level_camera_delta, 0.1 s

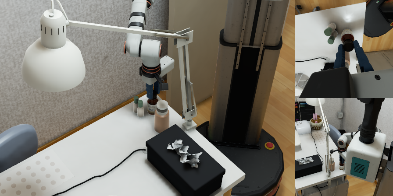R 7 1250 1262, -1 100 0, 69 1 73, 26. Camera 1348, 0 71 71, 100 0 0

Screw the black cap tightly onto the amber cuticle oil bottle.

R496506507501557499474
